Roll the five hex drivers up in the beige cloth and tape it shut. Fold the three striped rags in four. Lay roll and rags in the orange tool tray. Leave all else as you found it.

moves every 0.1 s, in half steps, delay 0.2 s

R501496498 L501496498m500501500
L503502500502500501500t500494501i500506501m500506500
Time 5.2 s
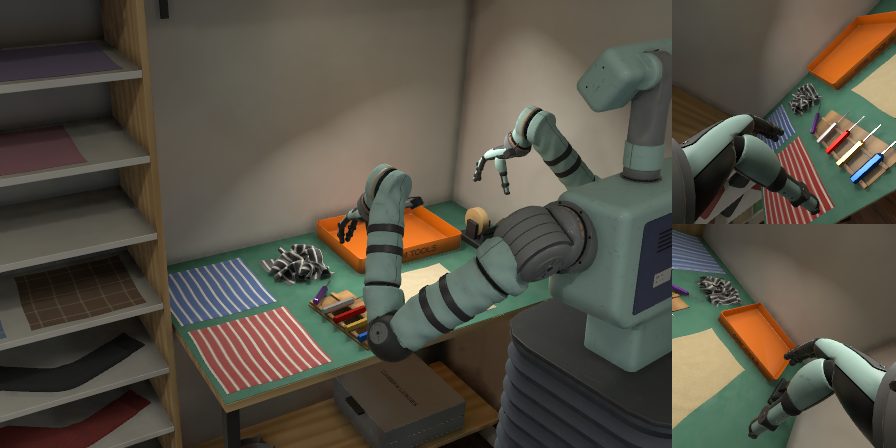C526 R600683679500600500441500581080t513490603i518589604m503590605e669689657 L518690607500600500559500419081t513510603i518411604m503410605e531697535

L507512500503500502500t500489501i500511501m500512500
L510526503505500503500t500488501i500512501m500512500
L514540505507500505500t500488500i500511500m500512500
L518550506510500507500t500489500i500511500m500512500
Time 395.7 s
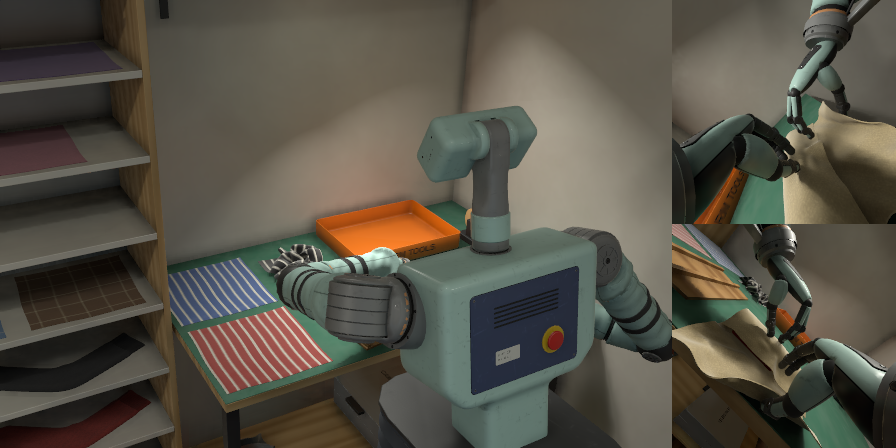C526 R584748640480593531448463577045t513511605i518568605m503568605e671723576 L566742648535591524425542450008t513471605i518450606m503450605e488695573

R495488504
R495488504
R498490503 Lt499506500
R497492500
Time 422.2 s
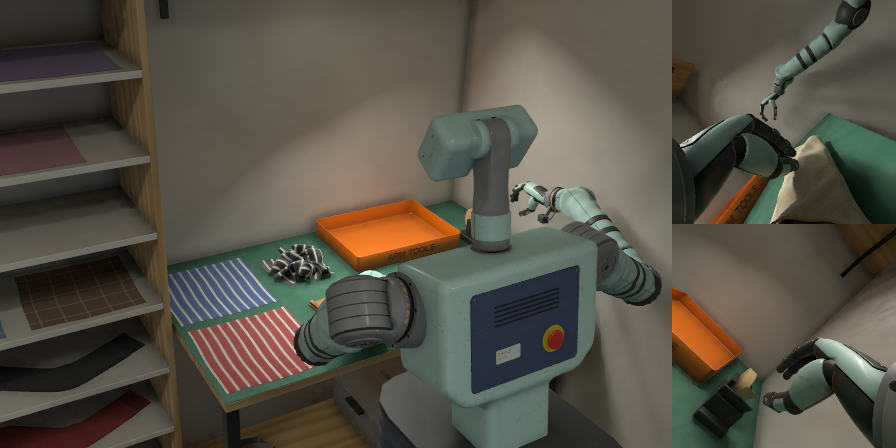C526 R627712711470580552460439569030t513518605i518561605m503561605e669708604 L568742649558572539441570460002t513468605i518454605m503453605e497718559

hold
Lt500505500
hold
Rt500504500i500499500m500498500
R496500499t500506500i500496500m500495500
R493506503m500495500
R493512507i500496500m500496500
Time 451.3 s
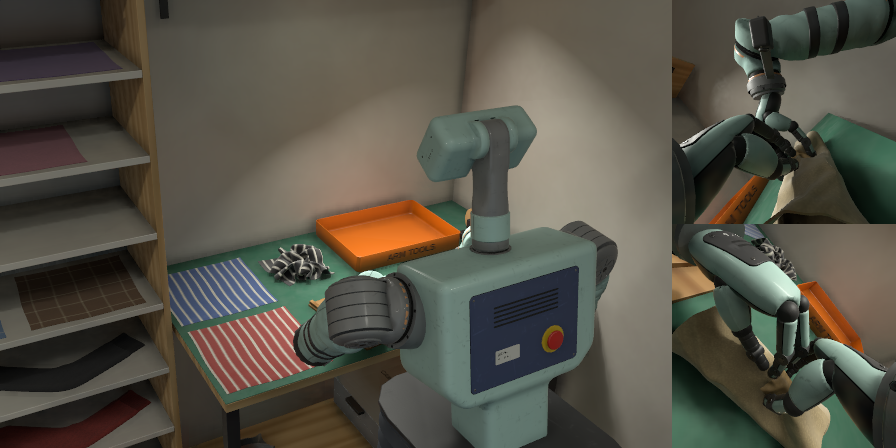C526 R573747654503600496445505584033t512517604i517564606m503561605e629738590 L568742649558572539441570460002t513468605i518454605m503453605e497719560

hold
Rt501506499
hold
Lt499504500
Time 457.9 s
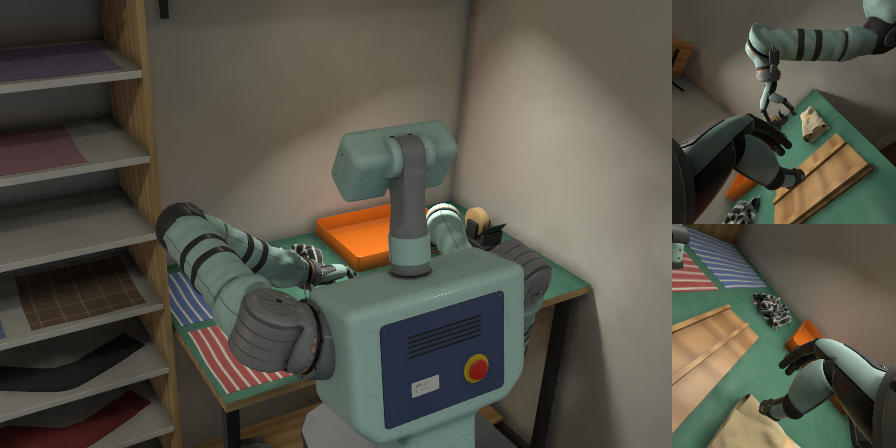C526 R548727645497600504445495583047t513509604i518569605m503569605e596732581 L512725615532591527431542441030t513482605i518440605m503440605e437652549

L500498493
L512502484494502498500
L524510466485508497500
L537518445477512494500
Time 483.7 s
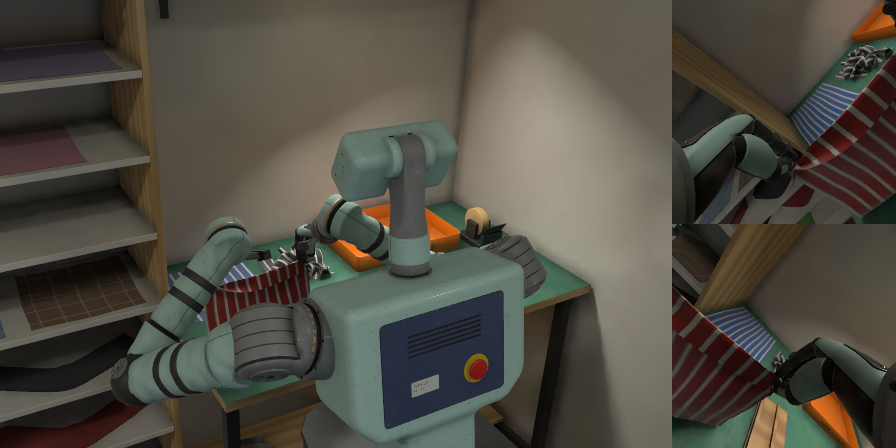C526 R488703614492598515452483586000t513535603i517546605m503544605e562705606 L442703589492599515548517414000t510464602i518462604m507455606e422708514

R489518522 L489518522498500499500
R489522522498500499500 L488522521
R489524522 L487524522498500499500
R488524524498500499500 L488524524
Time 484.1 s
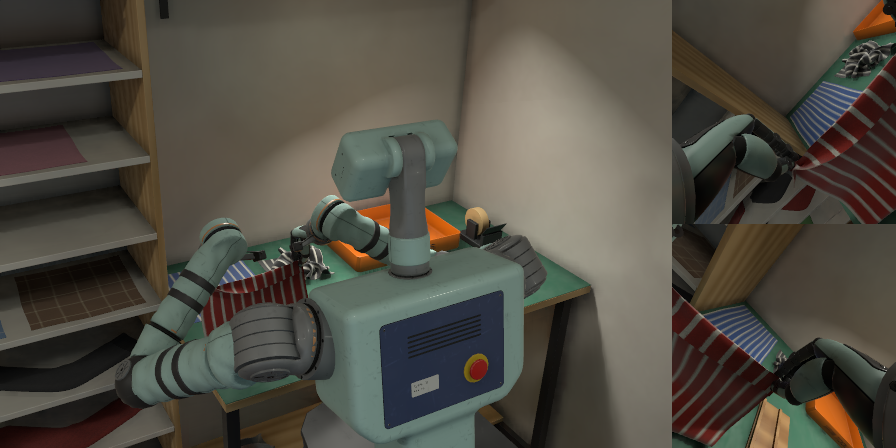C526 R485707619492599514452484586000t513535603i517546605m503544605e563704607 L439707594492599514548516414000t510464602i518462604m507455606e424709514

R488524524497500500500 L490524525498500499500
R489524522497500500500 L489524522
R489524522 L488522521
R488524524498500499500 L487524522498500499500
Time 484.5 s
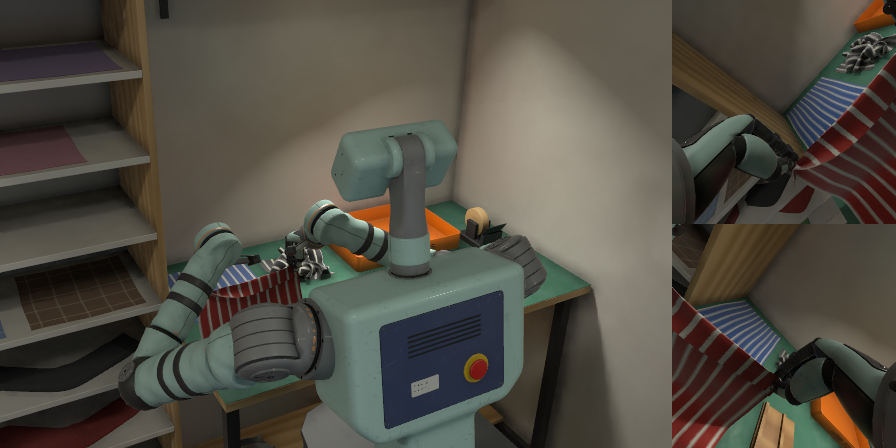C526 R482714625493599512452486587000t513535603i517546605m503544605e564704607 L436714600493599512548513413000t510464602i518462604m507455606e425710515

R488524524 L488524524
R488524524497500500500 L488524524498500499500
R488524524 L488524524
R489524522498500499500 L489524522498500499500
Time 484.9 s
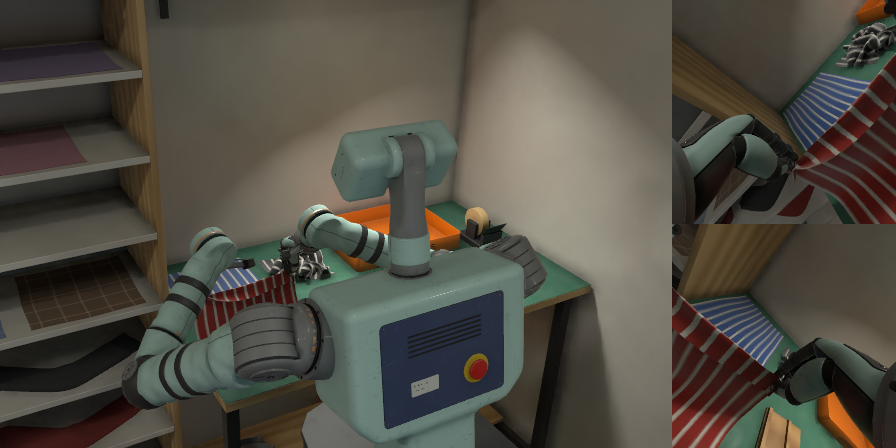C526 R479720631495599511452488587000t513535603i517546605m503544605e564704607 L433720605494599510548512413000t510464602i518462604m507455606e426710517

R489524522498500499500 L489524522
R489522522 L489522522498500499500
R491520520500500500500 L489520519
R492516514498500499500 L492514514
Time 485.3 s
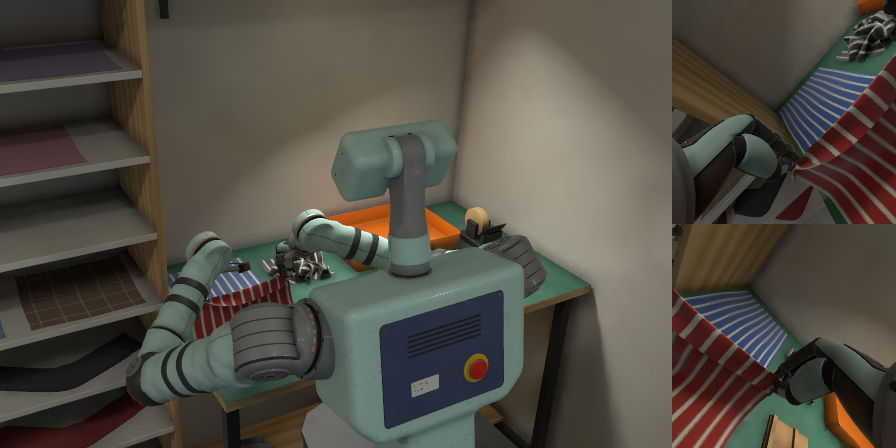C526 R476726636496600509452490587000t513535603i517546605m503544605e562703607 L430726611495600508549510413000t510464602i518462604m507455606e427710519

R496510509 L496508509500500500500
R499502504 L498502503
L500498500
hold
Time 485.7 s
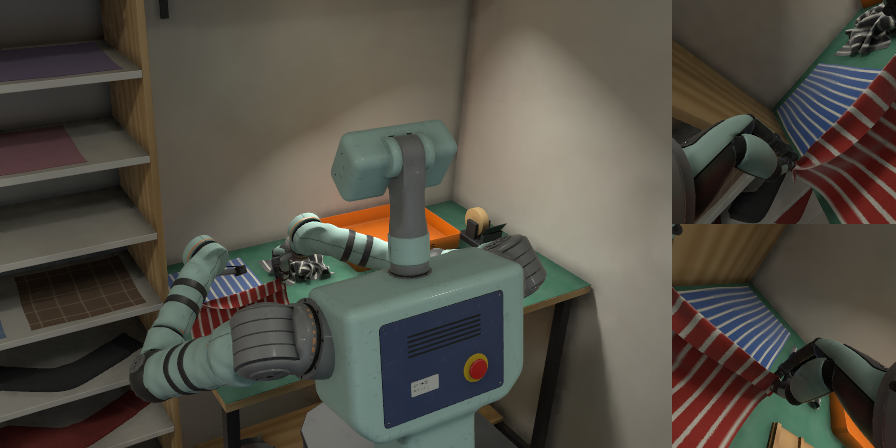C526 R474730639496600508452491587000t513535603i517546605m503544605e561703607 L429730614496600508548509413000t510464602i518462604m507455606e428710520

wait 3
R501496498
R500498500
hold
R501496498
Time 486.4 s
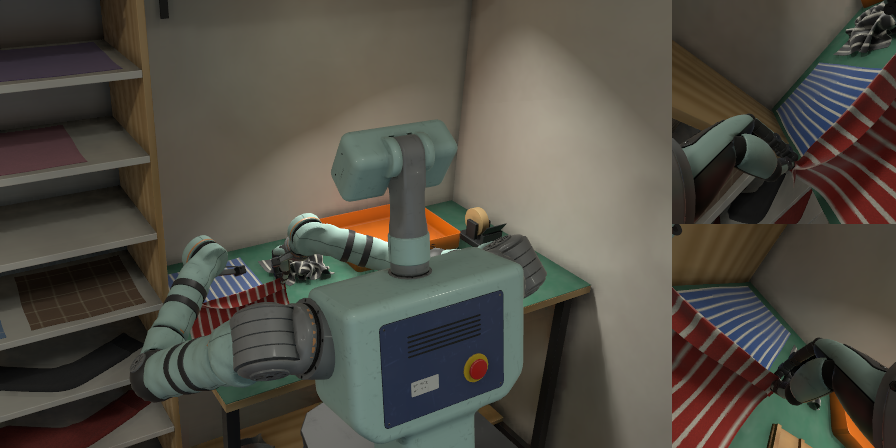C526 R474730640496600508452491587000t513535603i517546605m503544605e560703607 L428730614496600508548509413000t510464602i518462604m507455606e428710520

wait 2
R500496500 L500496500
R498496503 L500496503
R497498508 L498496506
R497498510 L496498509
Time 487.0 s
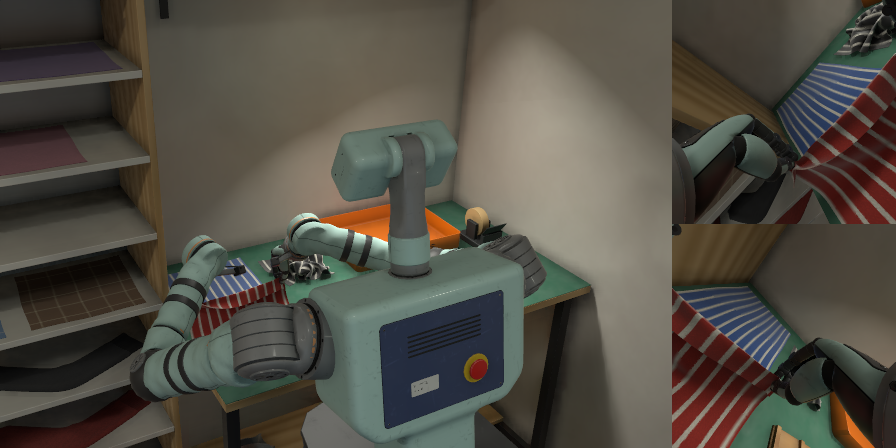C526 R474730640496600508452491587000t513535603i517546605m503544605e560702607 L428730615496600508548509413000t510464602i518462604m507455606e428710521

R494496513 L495496511
R492496514 L495496511
R495496514 L495496511
R495496514500500503500 L495496511
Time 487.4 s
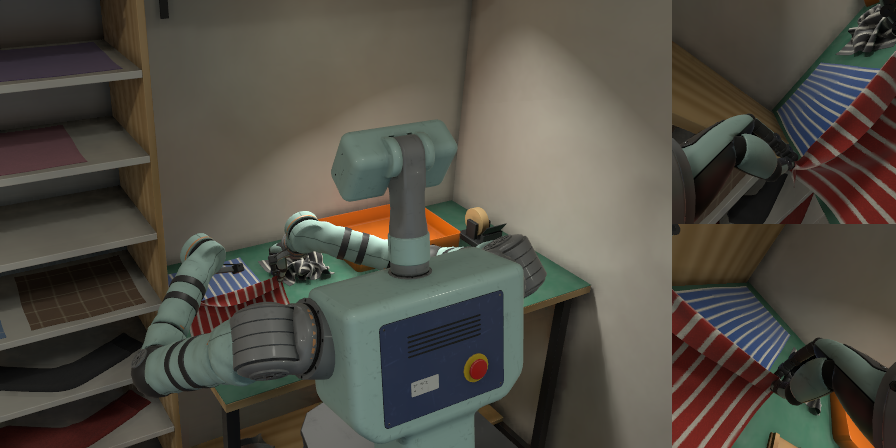C526 R472730643496600508452491587000t513535603i517546605m503544605e558701607 L427730617496600508548509413000t510464602i518462604m507455606e428709523

R494496513 L495496511
R495496511 L496496509
R497496508500498500500 L498496506
R498496506 L499498504
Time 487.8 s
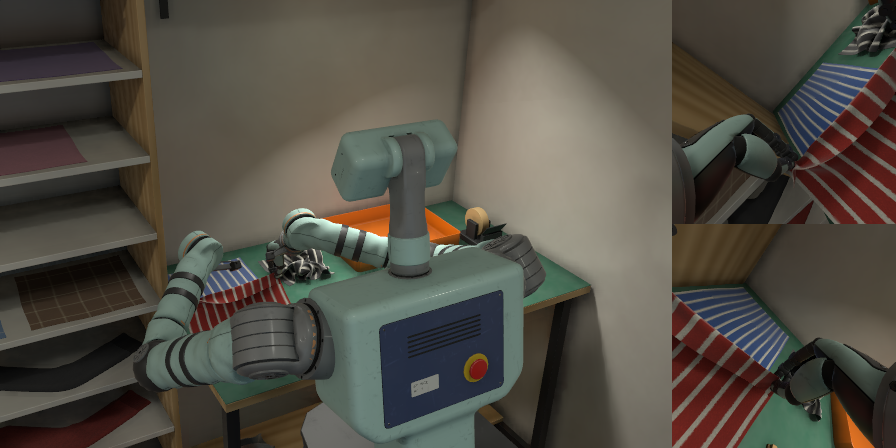C526 R470730646495600508452491587000t513535603i517546605m503544605e557700607 L425730620496600508548509413000t510464602i518462604m507455606e429708524

hold
hold
hold
R505500496 L502498497
R506504495 L505502496
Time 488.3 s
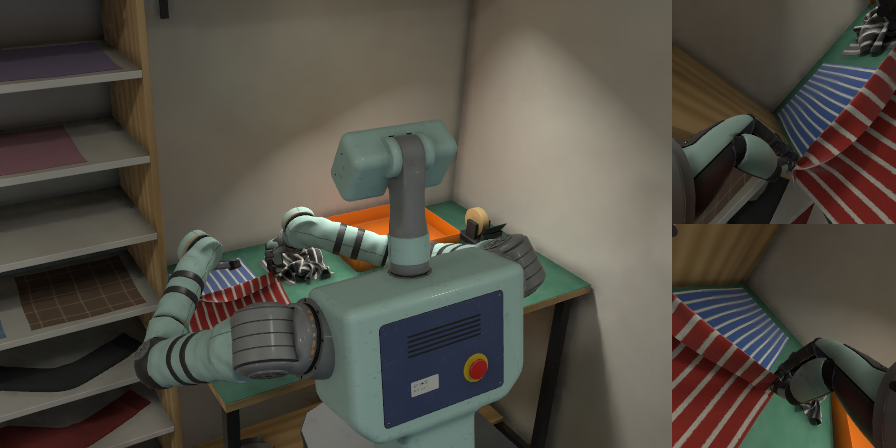C526 R470730647495600508451491587000t513535603i517546605m503544605e556699607 L425730621496600508548509413000t510464602i518462604m507455606e429707525

R510508493 L509508494
R514512490 L510514493
R517516490500502500500 L510514493
R517516490498502499500e512508501 L511514491
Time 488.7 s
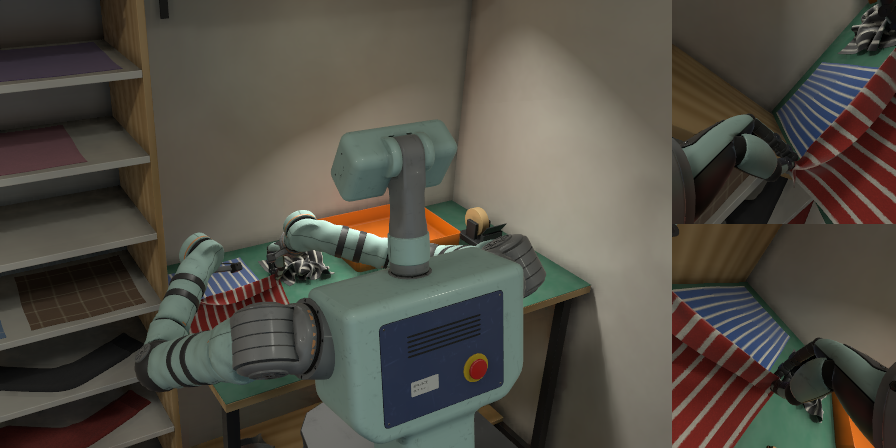C526 R471732646495600508451491587000t513535603i517546605m503544605e558701607 L426733620496600508548509413000t510464602i518462604m507455606e429709524

R518512486e510506503 L512512486498500499500
R517510480497500498500 L513508482494500498500
R515506479495500497500 L513502478494500498500
R515504476493500495500 L515502476495500497500
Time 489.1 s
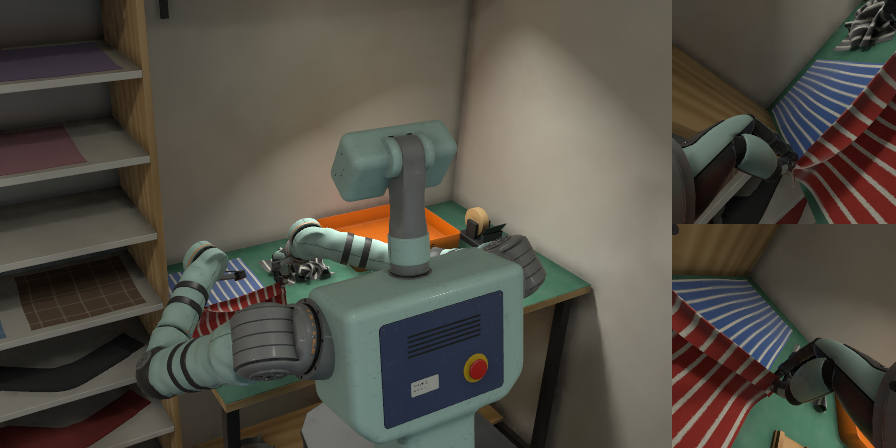C526 R475736643496600506452493587000t513535603i517546605m503544605e561703607 L428736617496600506548507413000t510464602i518462604m507455606e430711522

R515504476493500495500 L513504475495500497500
R513506478 L513504475494500498500
R513506482498500499500 L513506478
R512508484 L513508478
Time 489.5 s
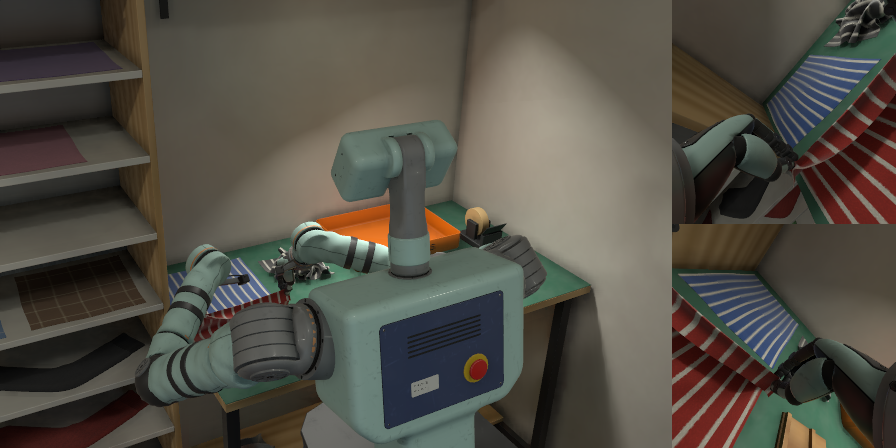C526 R477738638499600503452497588000t513535603i517546604m503544605e563706606 L431737612498600502549503413000t510464602i518462604m507455606e430713520

R510510483 L513508478
R510510483 L511510478
R510510485 L512510479
R510508485 L512510479
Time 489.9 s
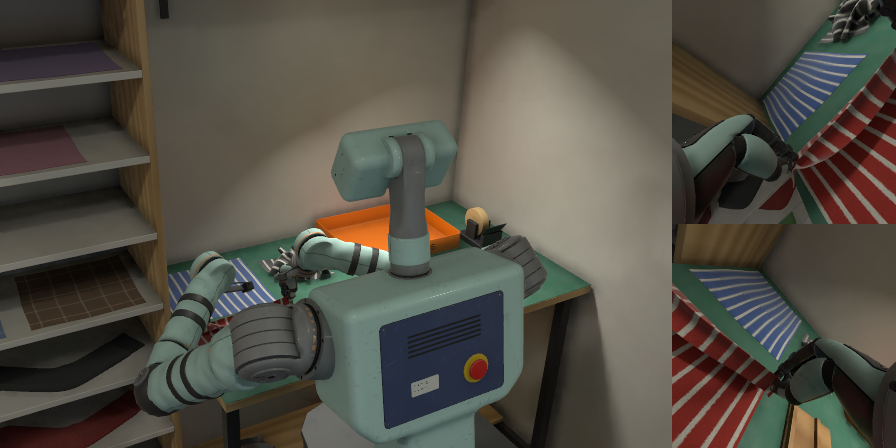C526 R479740634499600502452498588000t513535603i518546604m503544605e565708605 L434740608498600502549502413000t510464602i518462604m507455606e430716516

R510508483 L512510479
R512510484 L513508478
R510510485 L513510478
R509508484 L512510479
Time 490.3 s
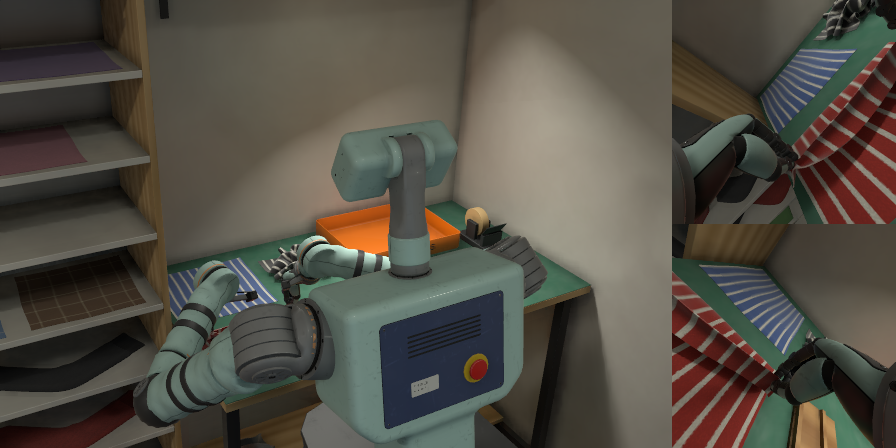C526 R481743631499600502452498588000t513535603i518546604m503544605e567711604 L436743603499600502549502413000t510464602i518462604m507456606e430719512

R509508484 L511510478
R509510484 L511508478
R510510485 L512510479
R510508485 L511508481
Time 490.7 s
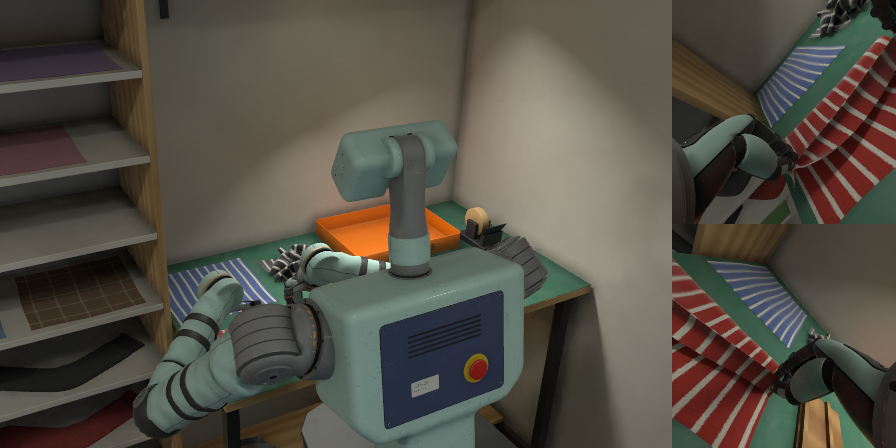C526 R483746628499600502452498588000t513535603i518546604m503544605e569713602 L439745599499600502549502413000t510464602i518462604m507456606e431721508

R508504489 L509506484
R506502492 L505502489
L502500494
hold
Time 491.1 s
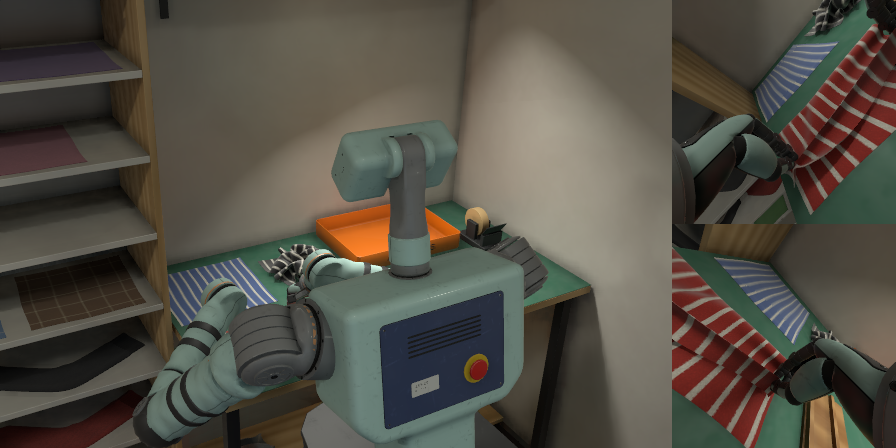C526 R484748626499600502452498588000t513535603i518546604m503544605e571715601 L441747596498600502549502413000t510464602i518462604m507456606e432723505

L501498498
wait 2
R503502500 L502500497
R504506501e504494505 L503506495501502498500
R503506502 L505508493
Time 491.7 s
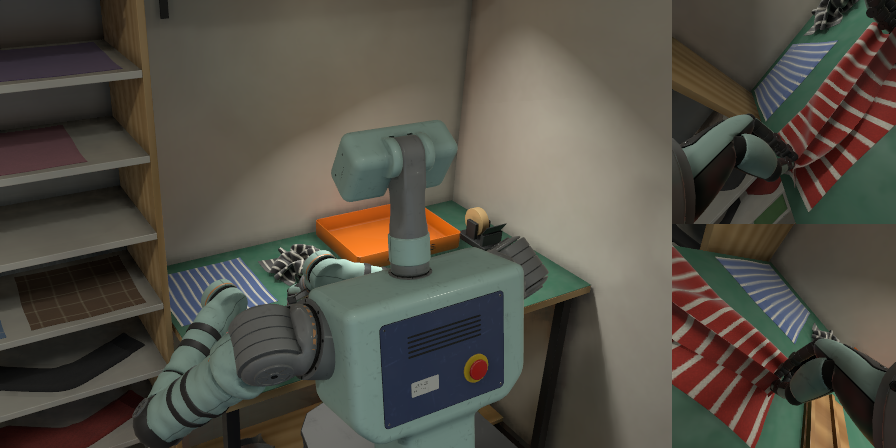C526 R484748626499600502452498588000t513535603i518546604m503544605e571715601 L441748595499600501549502413000t510464602i518462604m507456606e432723505

R503504502 L505506493
R504506501 L505506493
R504506501497500500500 L505506493
R503506502 L502504497
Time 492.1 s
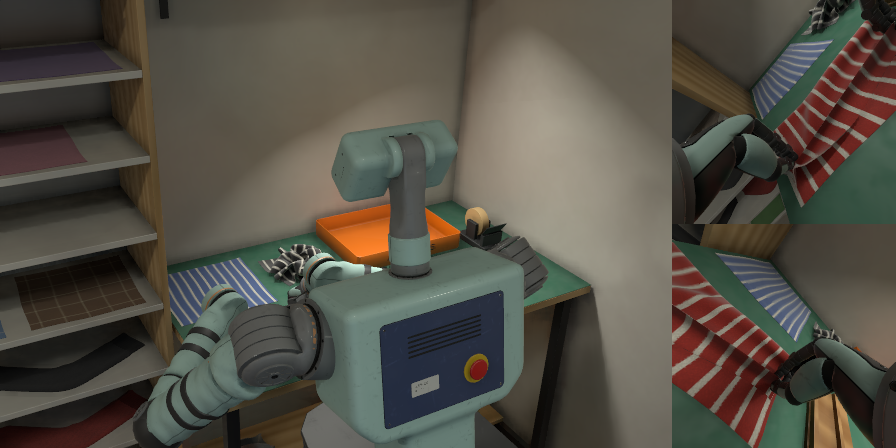C526 R485750626499600502452498588000t513534603i518546604m503544605e571715602 L442750594499600502548502412000t510464602i518462604m507456606e432724503

R503504502 L501502498
hold
hold
R504500498 L502500497
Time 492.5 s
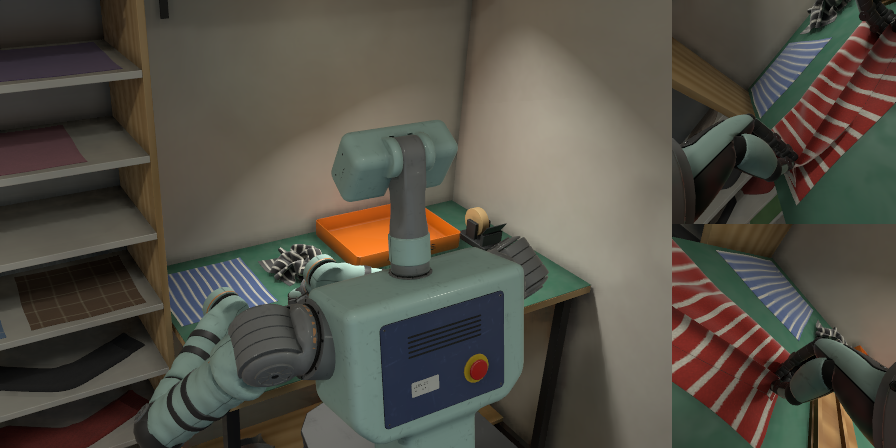C526 R485751626499600501452499588000t513535603i518546604m503544605e571715602 L442751594499600502548502412000t510464602i518462604m507456606e432724503

R506500495t500505498i500497499m500501500 L502500494t505484493i498510495m497509495
R507498493t500490501i500510501m500513501 L503500492t504501500i500493501m497496499
R506498495503500500500t499476502i500522501m500520501 L503500492t503519502i500477501m498486499
R506498495t499473502i500521501m500523501 L503500492t504523502i500477501m499482499
R505498493t499479500i500519499m500520499 L503498495t502522501i499482499m499483499
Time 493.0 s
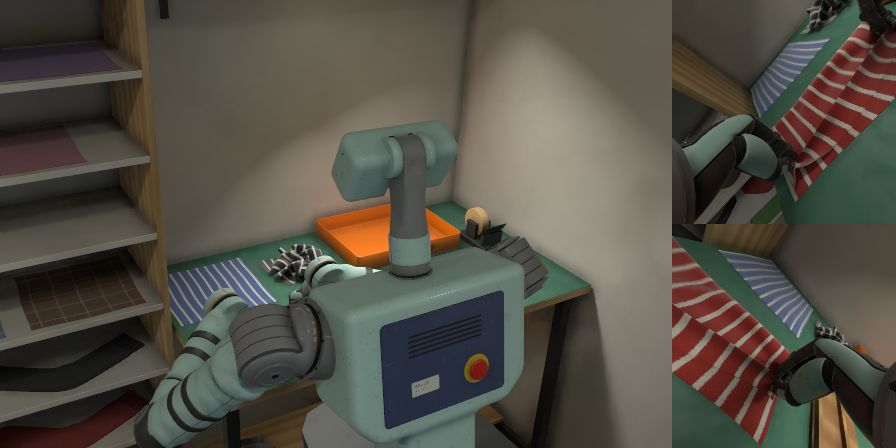C526 R486752625499600501452498588016t513526604i518555605m503555605e572715601 L443751593499600502548502412002t511468603i518454605m504451605e432724502

R505498493t500485499i500511499m500515498 L503498495t501515500i499484498m499484499
R505498493t500489499i500504500 L503500495t501511500i499493500m500493500
R505498493t500492499i500499500m500500501 L503498495t501508500i500498501m500499501e496496502
R505498493m500496501 L505498493i500502501
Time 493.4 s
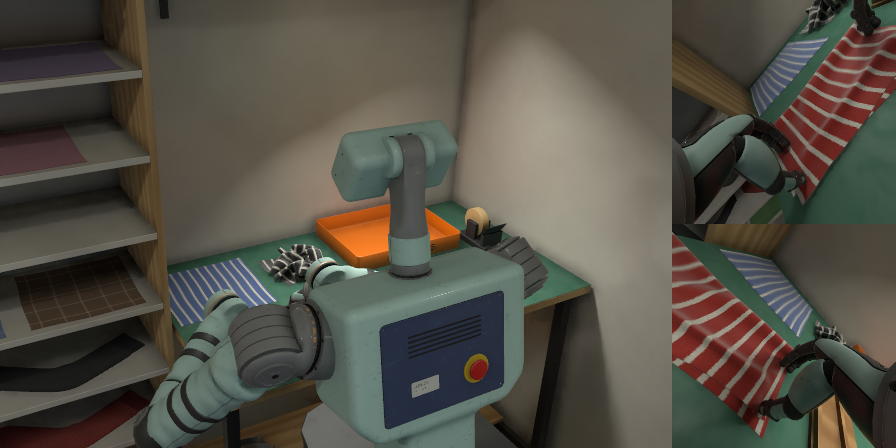C526 R486752624499600502452498587057t513505604i518574605m503576604e573716601 L443752592499600502548502412043t513487604i517432604m503432604e433724501

R505498493t500505501i500497500m500498501 L505498493500500500500t500500501i500501500m500499500
R505498493t501514501i500494500m500498500 L505498493t500490500i500503500m500501500
R506498492t501520500i500491500m500497500 L505500493t500482498i500507499m500503499
R505498493t501518499i500492500m500496500 L503500495t501477496i500511498m500506499
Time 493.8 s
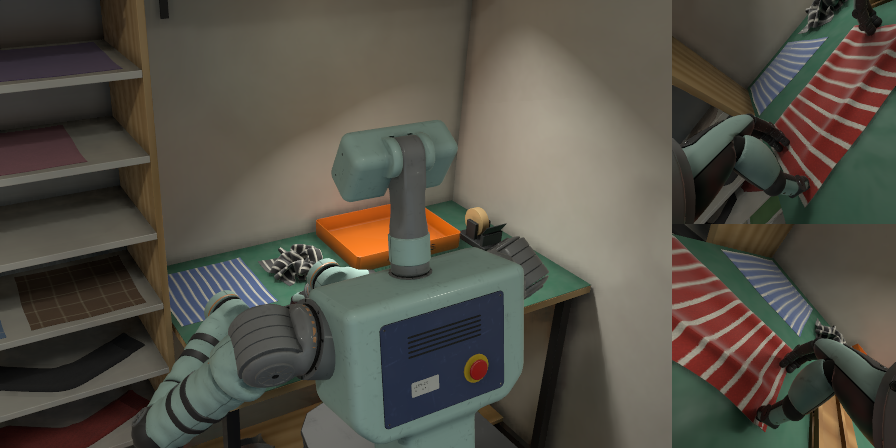C526 R487752623499600502452498588056t512504604i518571605m503574605e573716600 L443752591499600502548502412045t513491604i517433605m503432605e432724501

R503500495i500494500m500495500 L503500495m500506499
R503500495i500496500m500494500 L503498495t500493499i500504500
R505498493t500502500m500494500 L503498495498498499500t499501501i500500501m500503501
R505498493t499500500 L503498495t499505502
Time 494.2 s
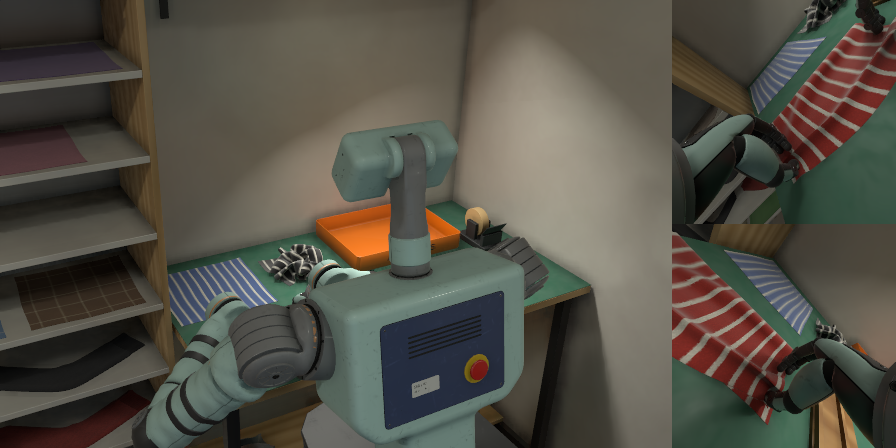C526 R488752622499600502452498587031t513521604i518561605m503568605e574717600 L444752590499600502548502412016t514469601i517444604m503437604e432725500

Ri500499500m500497500 L502498497500500500500i500499501
Ri500499500m500498500 L502500497t500504501
Rt500498501m500498500 Lt500503501i500499500
hold
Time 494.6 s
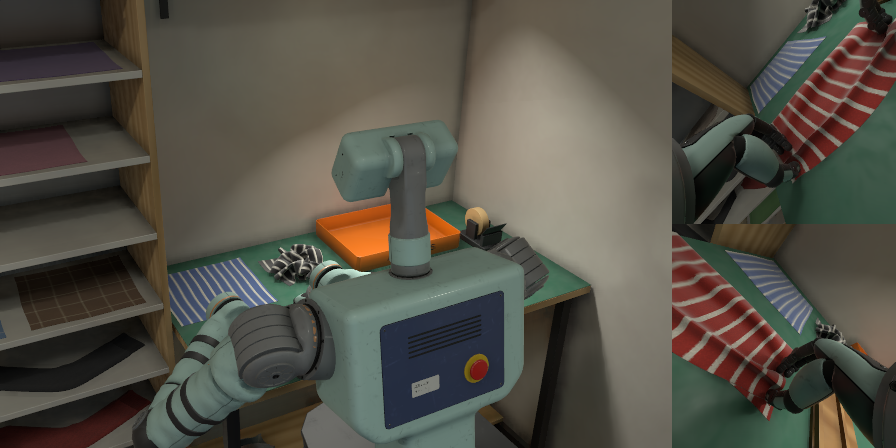C526 R488752621499600502452498588027t513522604i518560605m503564605e575717600 L444752590499600501548502413021t513474603i517443605m503437605e432725499

Lt500502501i500498500
Rm500499500
Rm500499500 Lt500502500
Rt500497500i500501500 L501500498t500503500i500498500m500501500
R500498500t500490501i500508501m500506501 L502500501t500508501i500494501m500498501
R499498502t500481501i500516501m500513501 L500500503t500514501i500489501m500493501
R499498502t500479500i500517500m500515500 L499500504t500515500i500489500m500491500
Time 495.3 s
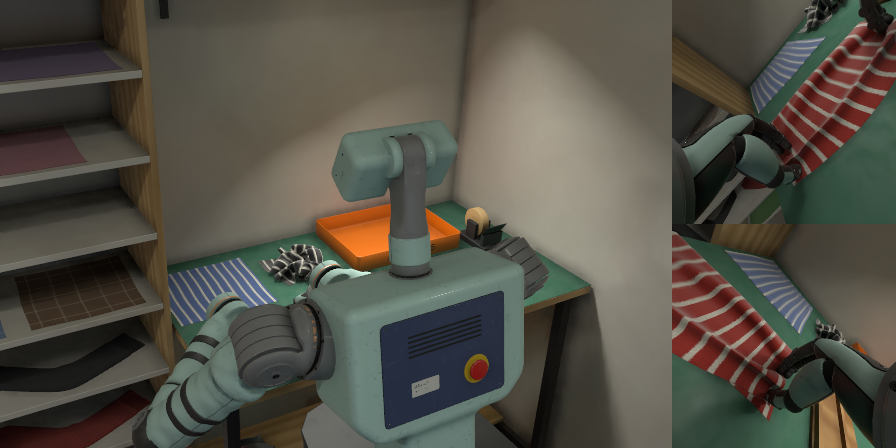C526 R488752621499600502452498588029t513521604i518561605m503564605e575717600 L444752590499600501548502413026t513478604i517440605m503438605e432725500

R499500502500498500500t500481499i500512499m500513499 L499500504t500515500i500490500m500490500
R499500502t500486498m500509498 L498500503t500512500i500493500m500492500
R499498502t500490499 L498500503t500509499m501494500
R498496503t500494499 Lt500507499i501497499
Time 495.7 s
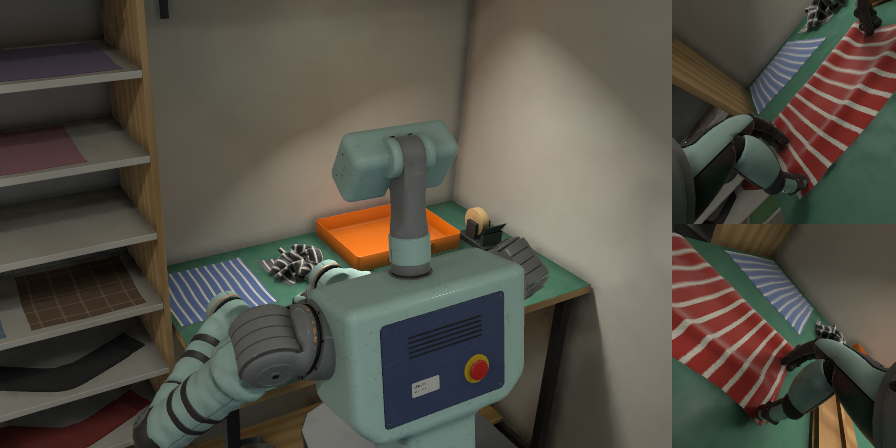C526 R488752622499600502451498587066t513500604i518578605m503579605e574717600 L444752591500600501548501413051t513492604i517428606m503429605e432725501

R498496503m500499500 L500498503
R499498502t500502501i500499500m500499501 L499498504t500496501i501500500m500500501
R499498502t500509502i500496501m500497501 L499498504t500487500i499506500m500504500
R499496502t500514502i500493501m500496501 L498498503t501479499i499511500m500506500
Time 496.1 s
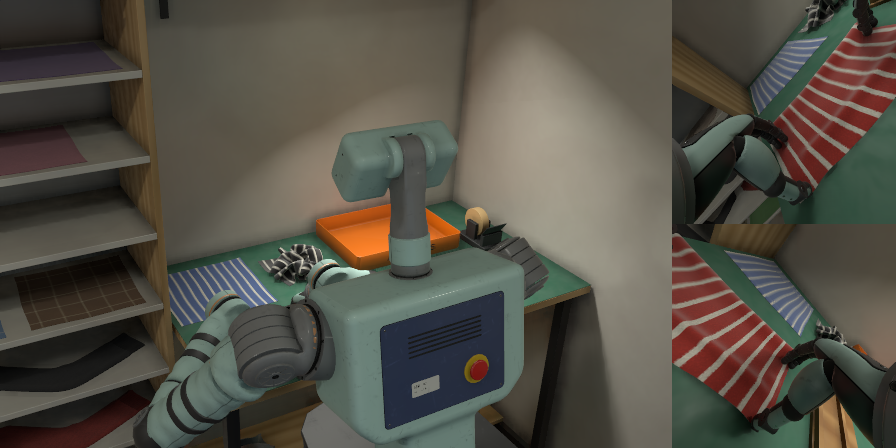C526 R487752622499600502451498587073t513494604i518578605m503581605e574717600 L443752592500600501549501413058t513497604i518426605m504428605e432724501

R499496502t501517501i500491500m500495500 L498498503t501480498i499512500m500507500
Rt501514500i500493500m500495500 Lt501488499m500507500
Rt500509500 Lt500496500i500505500m500507500
Rt500505499i500497500m500496500 Lm500506500
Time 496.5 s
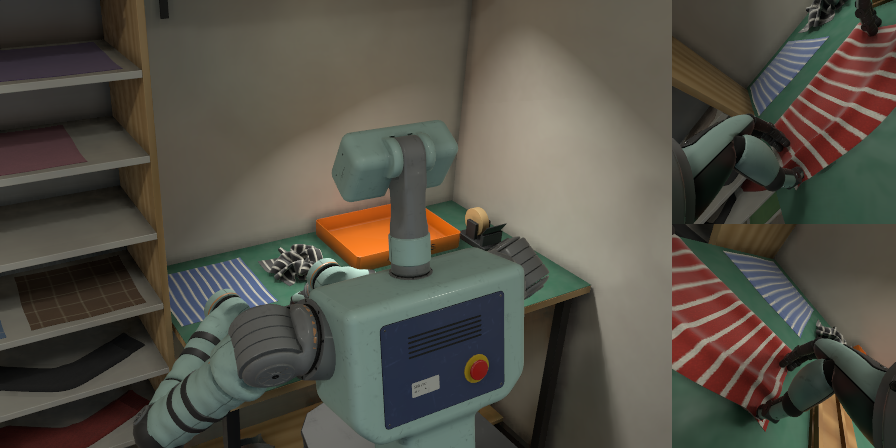C526 R487751623499600502451498587052t513508605i518569606m503576605e573716600 L443752593500600501548501413028t514477603i517438605m504434605e432724502

Rt500502499m500496500 Lt499502501
Ri500498499m500496500 Lm500503500
Rt500501500i500498500m500496500
Ri500498500m500496500 Lt500501500m500502500
